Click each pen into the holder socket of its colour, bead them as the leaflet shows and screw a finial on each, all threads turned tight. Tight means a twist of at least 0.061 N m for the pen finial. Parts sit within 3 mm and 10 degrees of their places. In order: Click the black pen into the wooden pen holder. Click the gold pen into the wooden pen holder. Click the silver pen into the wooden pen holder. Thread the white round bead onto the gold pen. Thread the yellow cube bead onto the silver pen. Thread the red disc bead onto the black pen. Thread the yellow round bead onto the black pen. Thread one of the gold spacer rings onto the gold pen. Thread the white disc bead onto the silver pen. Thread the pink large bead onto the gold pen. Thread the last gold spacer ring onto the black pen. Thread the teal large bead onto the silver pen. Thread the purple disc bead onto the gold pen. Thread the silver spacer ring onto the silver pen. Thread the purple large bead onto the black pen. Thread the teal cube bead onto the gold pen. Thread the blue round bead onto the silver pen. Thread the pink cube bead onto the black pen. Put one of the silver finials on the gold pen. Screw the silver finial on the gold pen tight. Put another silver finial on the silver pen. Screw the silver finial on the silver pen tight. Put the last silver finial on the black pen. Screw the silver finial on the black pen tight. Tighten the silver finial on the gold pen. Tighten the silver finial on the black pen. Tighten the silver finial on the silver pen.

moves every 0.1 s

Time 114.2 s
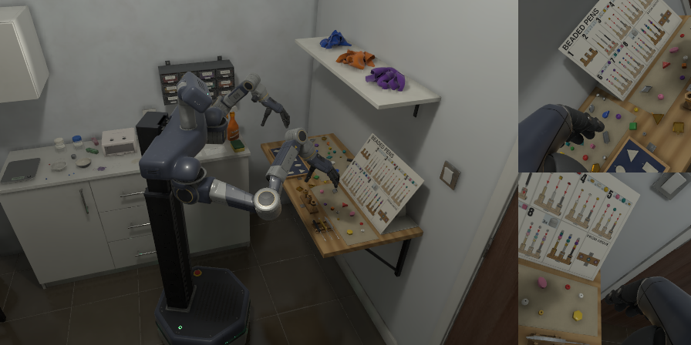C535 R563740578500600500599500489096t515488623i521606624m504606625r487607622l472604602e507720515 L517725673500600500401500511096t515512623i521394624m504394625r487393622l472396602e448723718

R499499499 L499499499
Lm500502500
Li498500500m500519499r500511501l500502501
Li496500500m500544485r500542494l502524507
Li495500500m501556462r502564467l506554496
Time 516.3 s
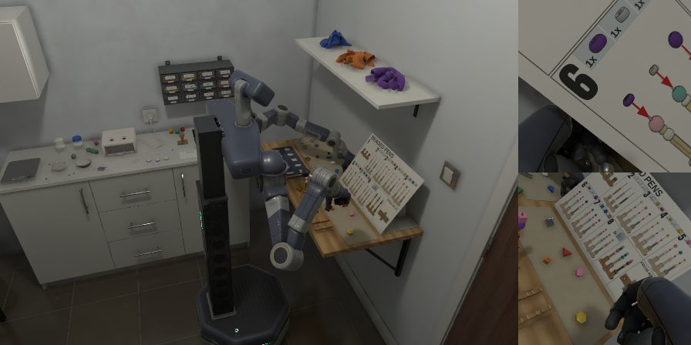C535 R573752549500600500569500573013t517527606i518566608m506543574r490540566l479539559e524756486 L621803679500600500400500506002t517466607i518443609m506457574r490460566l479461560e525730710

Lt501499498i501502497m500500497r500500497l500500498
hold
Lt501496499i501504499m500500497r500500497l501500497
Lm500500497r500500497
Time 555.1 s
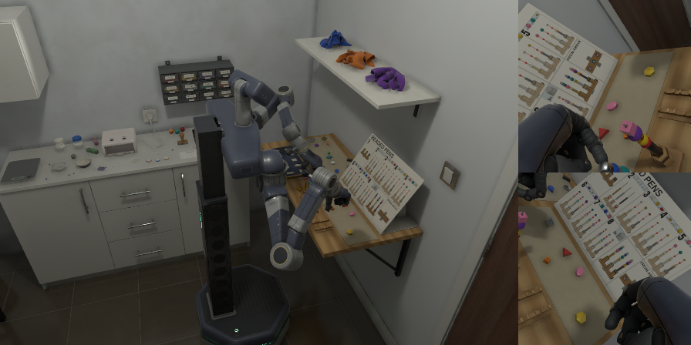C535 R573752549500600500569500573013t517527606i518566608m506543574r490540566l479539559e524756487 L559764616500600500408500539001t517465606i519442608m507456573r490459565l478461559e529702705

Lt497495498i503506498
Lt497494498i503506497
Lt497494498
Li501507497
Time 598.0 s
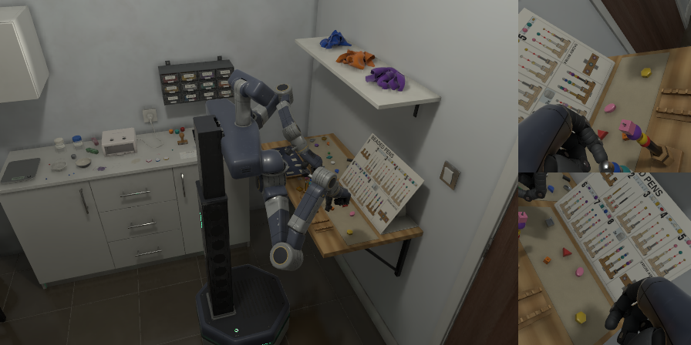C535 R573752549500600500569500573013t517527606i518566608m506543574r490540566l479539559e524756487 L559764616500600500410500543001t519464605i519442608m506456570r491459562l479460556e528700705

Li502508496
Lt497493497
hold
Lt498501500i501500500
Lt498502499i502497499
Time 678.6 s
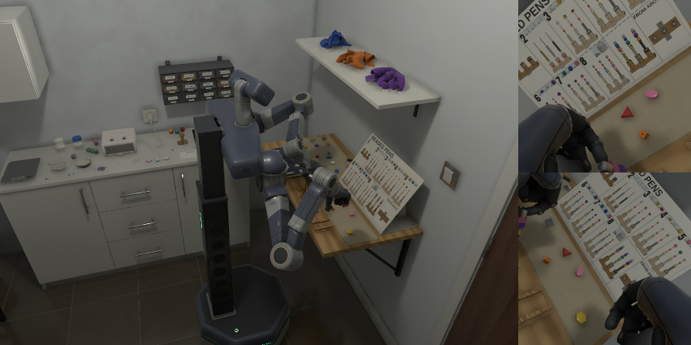C535 R573752549500600500569500573013t517527606i518566608m506543574r490540566l479539559e524756487 L562765605500600501406500466000t517465605i518442607m506457571r490460563l479461558e549697670

Lt502483491i503516490m500500497r500500497l501499497
Lm500500497
Lm500500497r500500497l500500498
Lm500500497r500500497l500500498
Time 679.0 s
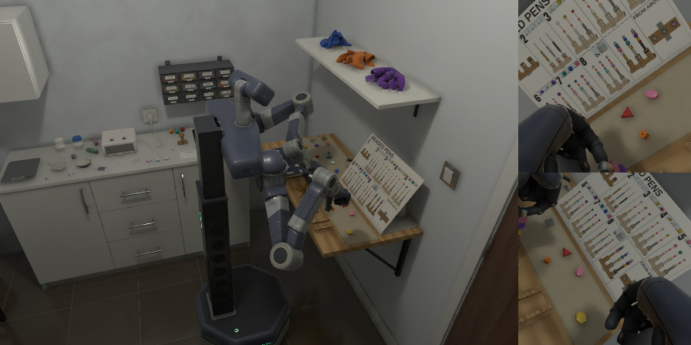C535 R573752549500600500569500573013t517527606i518566608m506543574r490540566l479539559e524756487 L562765604500600501406500466000t517464606i519442608m506456568r490460560l479460555e549697670

L499500500500501500500
L499500501500517500500m500500497r500499497l500499498
L500500501499537500500e486502541
L500500501499547500500e479505553
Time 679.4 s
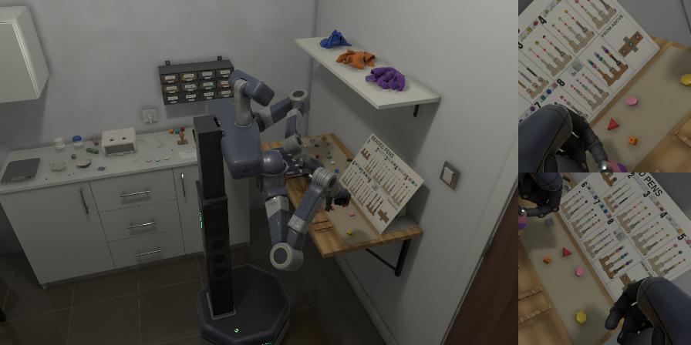C535 R573752549500600500569500573013t517527606i518566608m506543574r490540566l479539559e524756487 L562765605499600501400499502000t518464606i518442608m506456564r490459557l478459552e546697679

L500500501499549500500m500499498r500499499l500499499e474508552
L500500500500534500500
hold
L499500500499502500500r499499499l500499499
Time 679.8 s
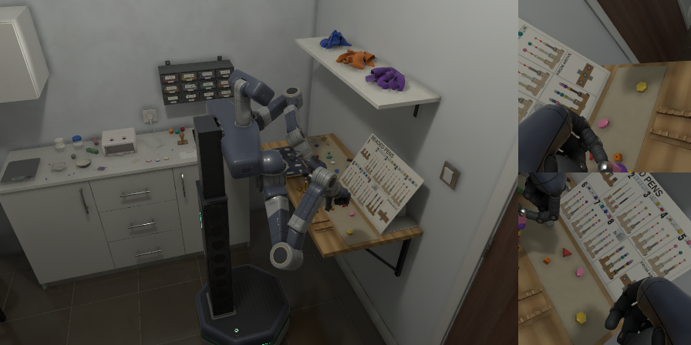C535 R573752549500600500569500573013t517527606i518566608m506543574r490540566l479539559e524756487 L563765604500600501409499540000t518464606i518442608m506455563r490458557l478459552e539699693

hold
L499500501500501500500
L499500500500514500500
L499500500500529500500
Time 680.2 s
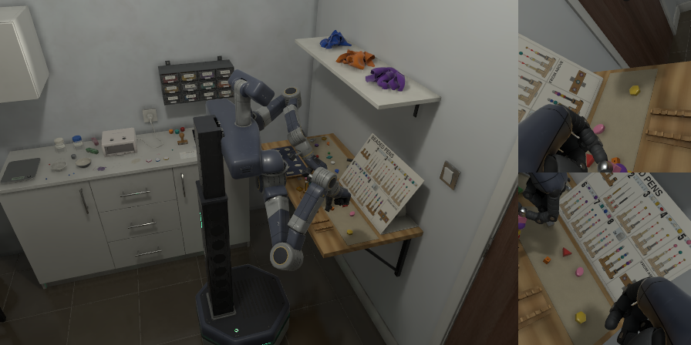C535 R573752549500600500569500573013t517527606i518566608m506543574r490540566l479539559e524756487 L563765604500600501416499554000t518464606i518442608m506455563r490458556l478458551e538701695

L499500501500536501500e485513523
L499500500499537500500
L499500500499527500500
L499500500500512500500
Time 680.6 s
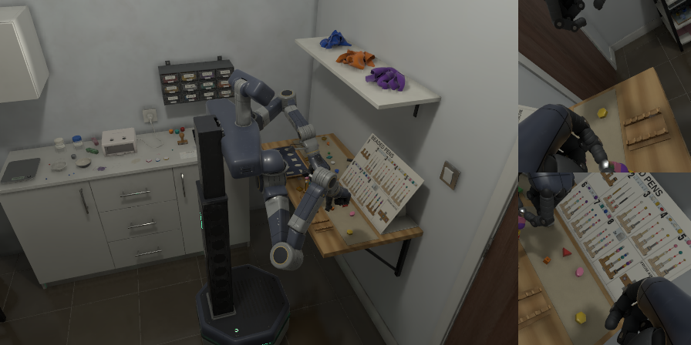C535 R573752549500600500569500573013t517527606i518566608m506543574r490540566l479539559e524756487 L563765604499600500447500585000t521464606i518442608m506455563r490458556l478458551e533707703

hold
hold
Lt498490494i502512493
Lt500497499i501503499
Lt500501500i500499500
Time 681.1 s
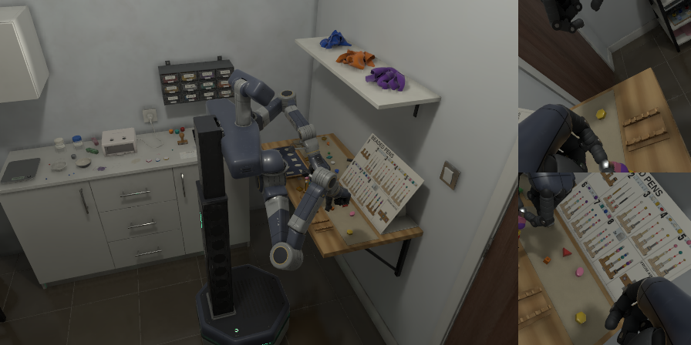C535 R573752549500600500569500573013t517527606i518566608m506543574r490540566l479539559e524756487 L563765604499600500447499585001t521464606i518442609m506455563r490458556l478458551e533707703

Lt500503501i500497500
Lt500504500i500496500
Lt500505502i499496500
Lt499503500i499497500m500500502r500501501l500501501
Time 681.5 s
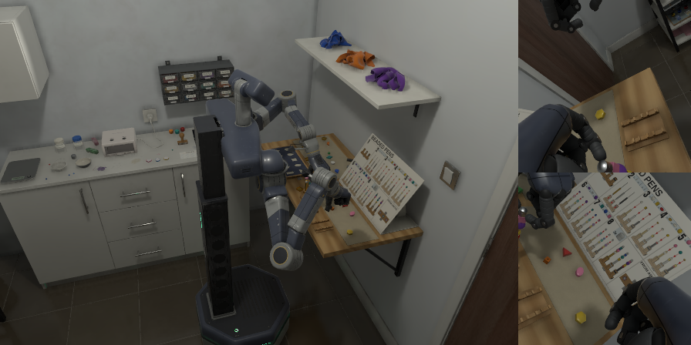C535 R573752549500600500569500573013t517527606i518566608m506543574r490540566l479539559e524756487 L563765604499600500447499585007t521469607i518437609m506455563r490458556l478458551e533708703

Lt498501500m500501506r501503503l501502504
Lt497500499i500499499r500502506l500501503
Lm500500506r500501505l501502505
Lm500500505r500500504l501501504
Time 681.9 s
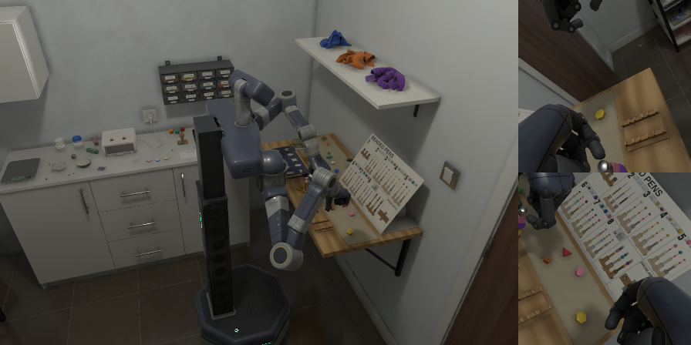C535 R573752549500600500569500573013t517527606i518566608m506543574r490540566l479539559e524756487 L563765604499600500447499585008t519469606i518436608m506456570r490460562l478460556e533708703

Lm500500504
L499500501500496500500t498501500r500500502
L498500501500482500500r500500502l500500501
L497500502500468500500e507486488
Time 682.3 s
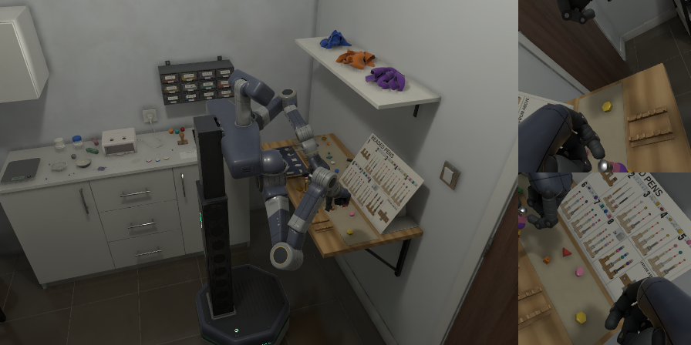C535 R573752549500600500569500573013t517527606i518566608m506543574r490540566l479539559e524756487 L563765605499600501432499574009t517470606i518436608m506457573r490460564l479461558e533705702

L497500501500462499500l500500501
L498499500500459499500m500500501r500500501
L498499500500457499500l500500501e523486461
L498500500500456500500i500501500m500500501r500500501
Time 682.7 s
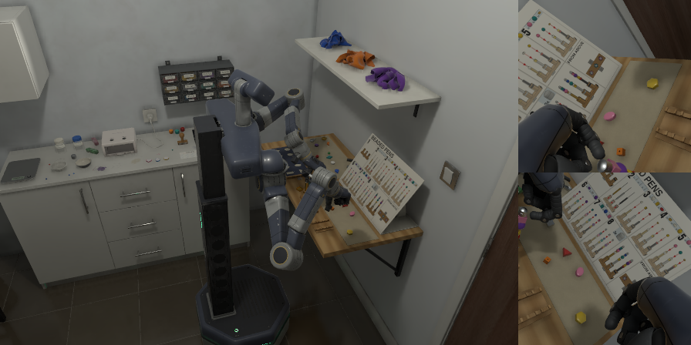C535 R573752549500600500569500573013t517527606i518566608m506543574r490540566l479539559e524756487 L563765605500600500402500520009t517470606i518436608m506457573r490460565l478461559e541700690

L498499500500455500500m500500501e522492450
L497499500501455500500
L497499500501469500500
L497500500501487500500t501500500
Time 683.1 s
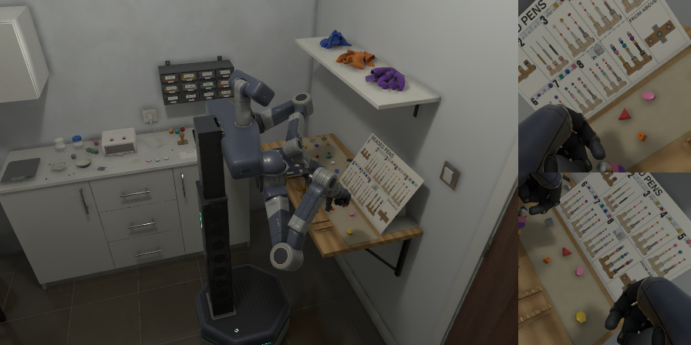C535 R573752548500600500569500573013t517527606i518566608m506543574r490540566l479539559e524756487 L562765604500600500405500467008t517470606i518436608m506457574r490460566l478461559e549698672

hold
hold
hold
hold
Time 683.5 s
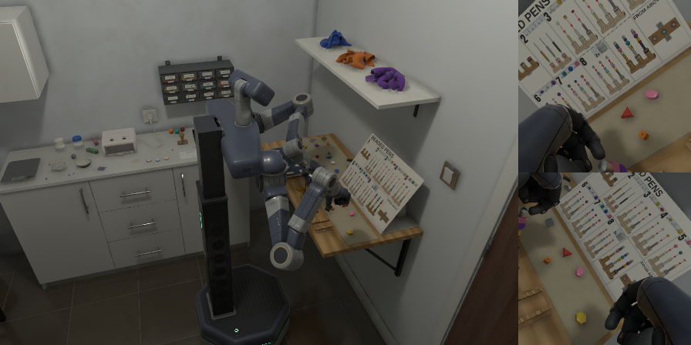C535 R573752549500600500569500573013t517527606i518566608m506543574r490540566l479539559e524756487 L562765604500600500406500467008t518470606i518436608m506457574r490460566l478461559e549699671

hold
hold
hold
Lt500495500i501505500
hold
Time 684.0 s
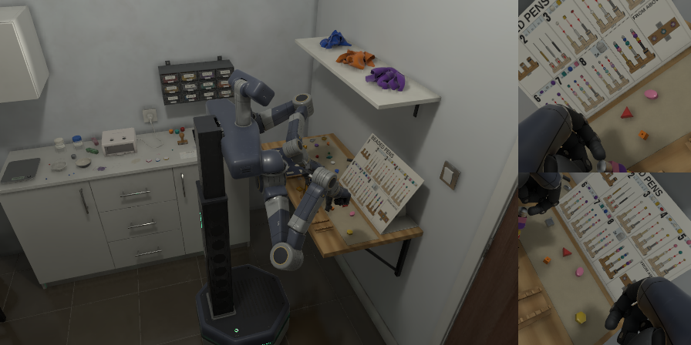C535 R573752549500600500569500573013t517527606i518566608m506543574r490540566l479539559e524756487 L562765604500600500406500467005t518468606i518439608m506457574r490460566l478461559e549699670

Li501505500
Li500505500
Lt500499498i500504498
Lt501492495i502509494m500500497r500499498l501500498
Lt501486491i503514490r500500497
Lt502485492i503514491m500500497l501500497
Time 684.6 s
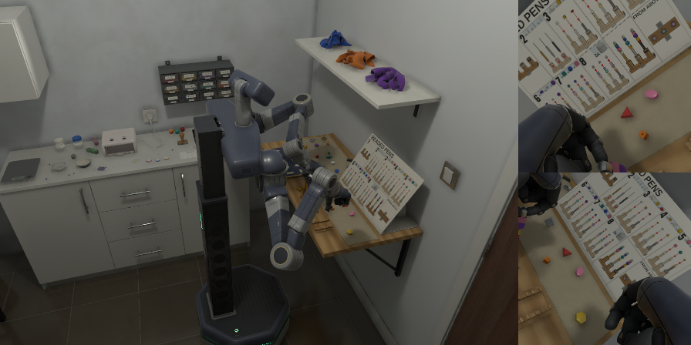C535 R573752549500600500569500573013t517527606i518566608m506543574r490540566l479539559e524756487 L562765605500600501406500467000t518465605i519442607m506457572r490460564l479461558e549699670

Lt502484492i503516491m500500497r500500497
Li503517490m500500497r500500497l500500498
L499499500m500500497l500500498
Lt502484491m500500497r500500497l500499498
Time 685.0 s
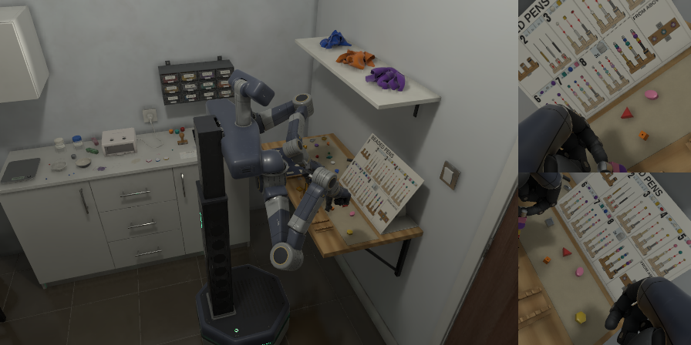C535 R573752549500600500569500573013t517527606i518566608m506543574r490540566l479539559e524756487 L562765604500600501406500467000t518464606i518443608m506457568r490460561l479460555e549699670

hold
Lm500500497r500499497l500499498
hold
hold
L499500501500516500500m500499498r500499499l500499498e494497517
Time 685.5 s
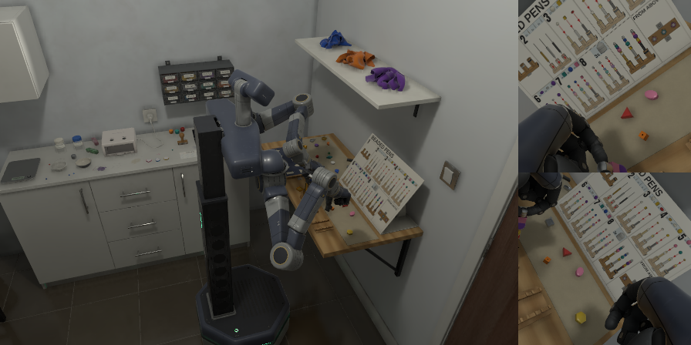C535 R573752549500600500569500573013t517527606i518566608m506543574r490540566l479539559e524756487 L562765604500600501405500470000t518464606i518443608m507457565r490459557l479459553e549699670

L499500501500533500500
L499500501499539500500e483502544
L500500500499537501500m500499499r499499499
L499500499500523500500
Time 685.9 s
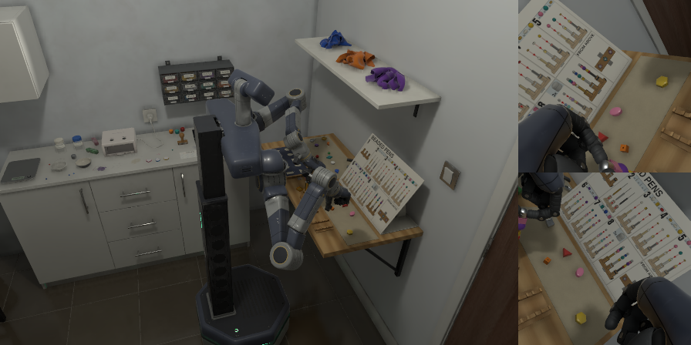C535 R573752549500600500569500573013t517527606i518566608m506543574r490540566l479539559e524756487 L563765605499600501402499522001t521465606i518442608m506455563r490458556l478458551e543699687

L499500499500508499500
L499500499500502500500
hold
hold
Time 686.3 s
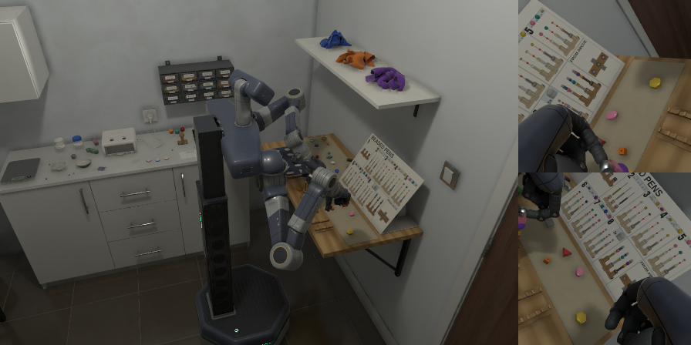C535 R573752549500600500569500573013t517527606i518566608m506543574r490540566l479539559e524756487 L563765605500600501403500526001t521464606i518442608m506455563r490458556l478458551e542699689

L499500499499520501500e488505520
L499500499499538501500e478505533
L499500500499529500500e483501523
Lt497485490i504517487r500499499
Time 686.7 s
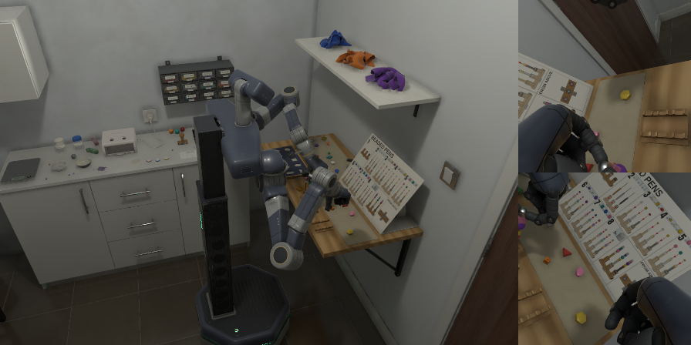C535 R573752549500600500569500573013t517527606i518566608m506543574r490540566l479539559e524756487 L563765604499600500419499559000t522464606i518442608m506455563r490458556l478458551e536700697

L499500500500502499500
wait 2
Lt498488493i503514491
Lt498495498i501506497
Lt500501500i500499500
